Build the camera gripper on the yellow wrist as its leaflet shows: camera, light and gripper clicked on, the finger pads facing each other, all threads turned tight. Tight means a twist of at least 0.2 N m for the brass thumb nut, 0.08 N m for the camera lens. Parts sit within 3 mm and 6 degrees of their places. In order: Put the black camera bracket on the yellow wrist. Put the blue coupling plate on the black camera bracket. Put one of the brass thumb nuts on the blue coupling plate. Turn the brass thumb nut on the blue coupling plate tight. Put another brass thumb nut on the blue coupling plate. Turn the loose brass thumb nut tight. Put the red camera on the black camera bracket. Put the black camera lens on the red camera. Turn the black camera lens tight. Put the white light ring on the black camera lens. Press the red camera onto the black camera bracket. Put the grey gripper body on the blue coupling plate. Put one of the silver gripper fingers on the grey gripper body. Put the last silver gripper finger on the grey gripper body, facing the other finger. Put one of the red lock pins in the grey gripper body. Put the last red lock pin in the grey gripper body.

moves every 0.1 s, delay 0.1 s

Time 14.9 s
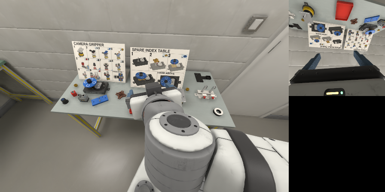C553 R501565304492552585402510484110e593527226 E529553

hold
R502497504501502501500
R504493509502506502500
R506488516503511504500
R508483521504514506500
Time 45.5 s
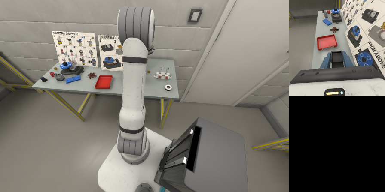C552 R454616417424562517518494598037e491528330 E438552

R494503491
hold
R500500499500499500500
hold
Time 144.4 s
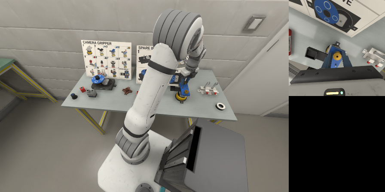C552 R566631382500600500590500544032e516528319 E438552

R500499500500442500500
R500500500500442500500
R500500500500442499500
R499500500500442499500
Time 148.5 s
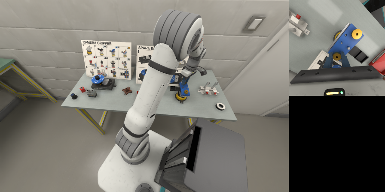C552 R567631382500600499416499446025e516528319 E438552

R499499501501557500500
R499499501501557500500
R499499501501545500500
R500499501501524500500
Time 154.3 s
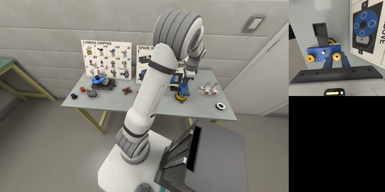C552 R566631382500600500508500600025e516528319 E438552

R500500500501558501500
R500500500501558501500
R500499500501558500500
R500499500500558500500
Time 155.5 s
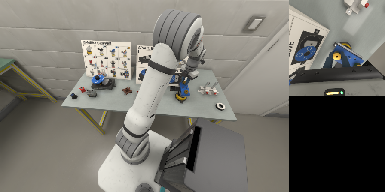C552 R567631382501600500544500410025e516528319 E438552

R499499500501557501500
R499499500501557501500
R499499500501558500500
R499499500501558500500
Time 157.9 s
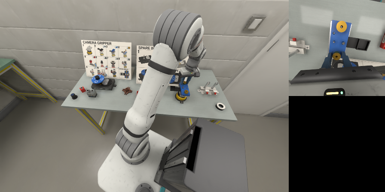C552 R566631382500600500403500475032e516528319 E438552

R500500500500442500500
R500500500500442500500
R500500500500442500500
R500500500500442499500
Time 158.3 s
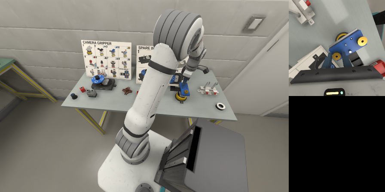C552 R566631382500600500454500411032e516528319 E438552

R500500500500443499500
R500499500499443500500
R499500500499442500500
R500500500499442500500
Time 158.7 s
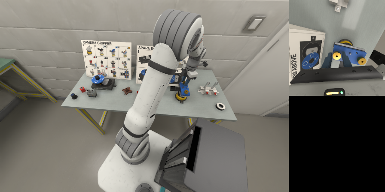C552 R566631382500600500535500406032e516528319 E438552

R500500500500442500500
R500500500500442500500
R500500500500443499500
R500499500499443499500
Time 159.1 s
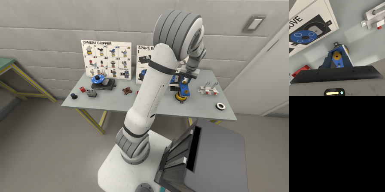C552 R566631382499600500593501463032e516528319 E438552

R500500500499442499500
R500500500499442500500
R500500500500442500500
R500500500500443500500
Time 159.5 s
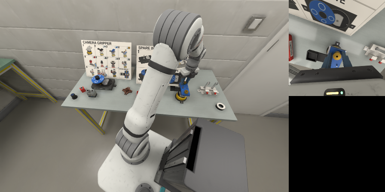C552 R566631382500600500590500543032e516528319 E438552

R500500500500443500500
R500499500500442500500
R500500500500442499500
R500500500500442499500
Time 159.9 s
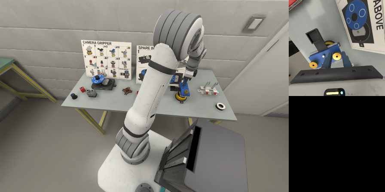C552 R566631382499600500529500596032e516528319 E438552

R499500500499442499500
R500499500499443500500
R500500500500455500500
R500500500500477500500
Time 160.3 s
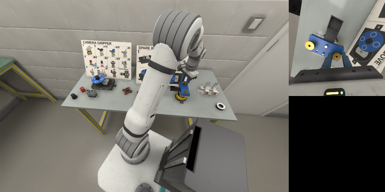C552 R566631382500600500450500587032e516528319 E438552

hold
hold
R500500500500500500487
hold
hold
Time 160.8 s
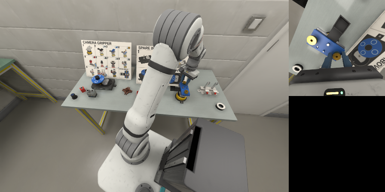C552 R566631382500600500440500580032e516528319 E438552

hold
hold
hold
R500500500500512500492
R500500500501534500500
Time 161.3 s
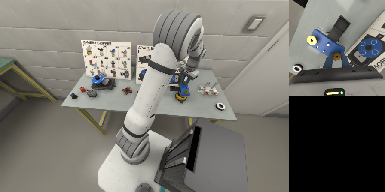C552 R566631382500600500440500580025e516528319 E438552

R500500500501550500500
R500500500501556500500
R500500500500556501500
R500499500501556501500
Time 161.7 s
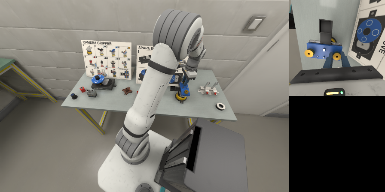C552 R566631382500600500487500599025e516528319 E438552

R500499500501557500500
R500499500500557500500
R500499499500557500500
R500499499501556500500
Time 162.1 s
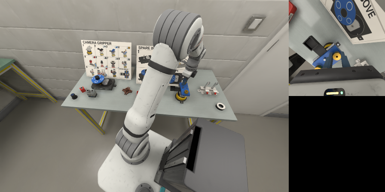C552 R566631382500600500571500571025e516528319 E438552

R500499499501556500500
R500499499501557500500
R499499499500557501500
R499499499500556501500
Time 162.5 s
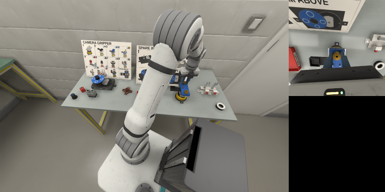C552 R567631382500600500600500497025e516528318 E438552

R499499499500556501500
R499499499500557500500
R499499499501557500500
R499499500501557500500
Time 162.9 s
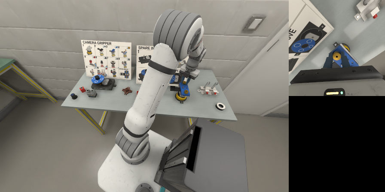C552 R567631382500600500566500425025e516528319 E438552

R499499500501556501500
R499499500501556501500
R499499500501557501500
R499499500501557501500
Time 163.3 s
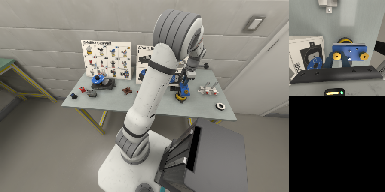C552 R567631382500600500491500400025e516528319 E438552

R499499500501556500500
R499499500501556500500
R499499500501557500500
R499499500501558500500
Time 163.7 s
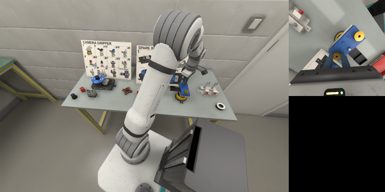C552 R566631382500600499429500430025e516528319 E438552

R500499499501558500500
R500499499501557500500
R499499500501545500500
R499500500500524500500
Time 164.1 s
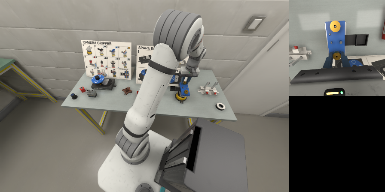C552 R566631382500600500401500514026e516528319 E438552

hold
R499500500
hold
hold
R499500500500507500500
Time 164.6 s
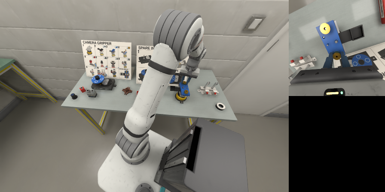C552 R566631382500600500406500534025e516528319 E438552

R499500500500513500500
R499500500500510500500
R499500500500504500500
hold
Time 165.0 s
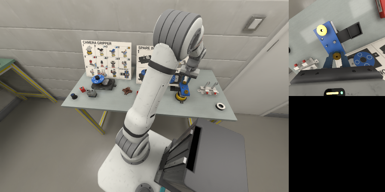C552 R566631382500600500411500545025e516528319 E438552

hold
hold
R500500500500500500510
hold
hold
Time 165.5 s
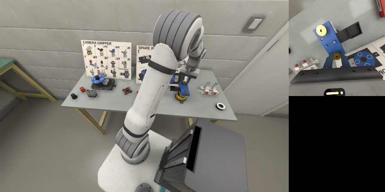C552 R566631382500600500411500546025e516528319 E438552

hold
R500499500500488500500
R500499500500466500500
R500500500500449500500
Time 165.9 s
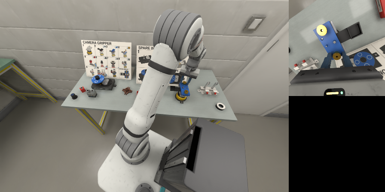C552 R566631382500600500409500540035e516528319 E438552

R500500500499443500500
R500500500499443499500
R499500501500442500500
R499500500500442500500
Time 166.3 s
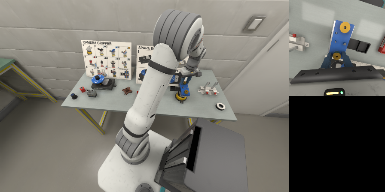C552 R567631382500600500403500475035e516528319 E438552

R500500500500443500500
R500500500499443500500
R500500500499442500500
R500495500500454500500
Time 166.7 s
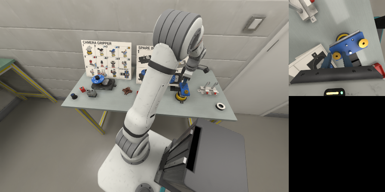C552 R566631382500600500462500407035e516528319 E438552

R500486500500477500500
R499477502500493500500
R495473506501497500500
R487472514503495500500
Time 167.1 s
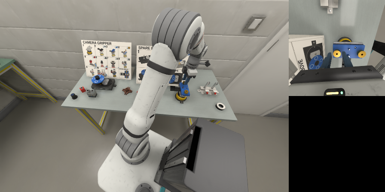C552 R566626382500600500504500400035e515527317 E438552

R478474523504491501500
R470476531505487501517
R465475535507485501500
R459476535508484501500
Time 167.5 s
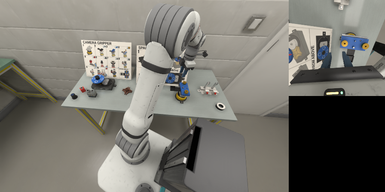C552 R558615391499600505516505401035e510524316 E438552

R456479534508483501500
R455484534508482501500
R453486533508482502500
R450489531509483502500
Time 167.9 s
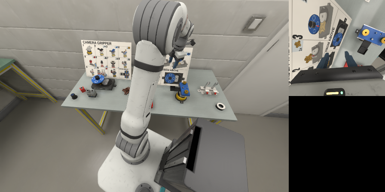C552 R540606405495599516539516409052e503523316 E438552

R449491530509483501500
R448493527509483501500
R447493526510483501500
R446494523510484501500
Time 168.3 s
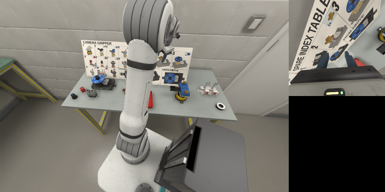C552 R519602417488596525560527425052e497522317 E438552

R444493521510484501500
R444494519509484501500
R444495516509484500500
R443495514510484500500
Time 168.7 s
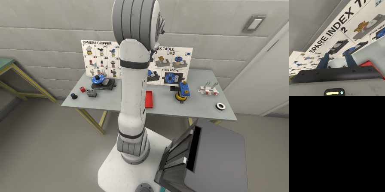C552 R496600425480592535575537445052e492522317 E438552

R442495512510485501500
R442495509510485501500
R441495507510485500500
R441495504510486500500
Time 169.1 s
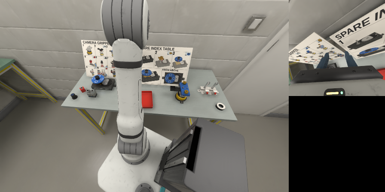C552 R475598430472587541584543466052e486521317 E438552

R441495502510486501500
R442494499510486501500
R442494497510486500500
R442494494510487500500
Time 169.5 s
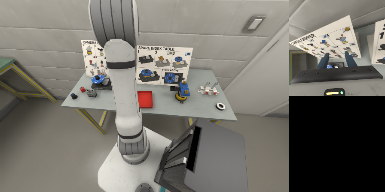C552 R447596431462580547588546493052e480521316 E438552

R442495492510487500500
R442496489509488500500
R443497486509488499500
R444498484509488499500
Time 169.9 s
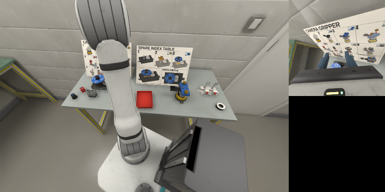C552 R423594427453573549588545516052e474520314 E438552

R445500482510488499500
R446503479509489499500
R447505476509489499500
R449507474509490498500
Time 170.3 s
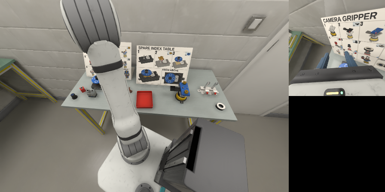C552 R403594420447568551585541534052e469520312 E438552

R451512472508490497500
R455517470508491496500
R460524469507492494500
R467532470506494493500
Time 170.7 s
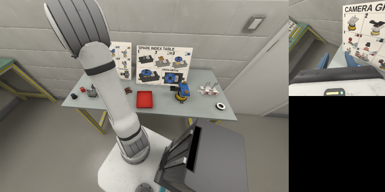C552 R382598409442564551580533551052e463521311 E438552

R476542473504495492500
R485548475502497490500
R492551476502498489500
R497550476502498489500
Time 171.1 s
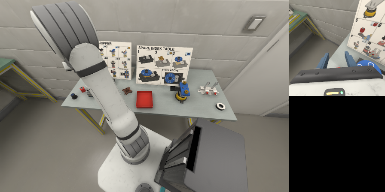C552 R369615396446567551578518560052e454524312 E438552

R501549476502498489500
R503542479501498490500
R504531484501499492500
R503519490501499495500
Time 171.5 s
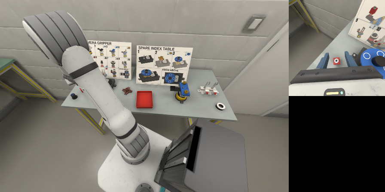C552 R369633387454572552578506562052e446528314 E438552

R502508495
hold
hold
hold
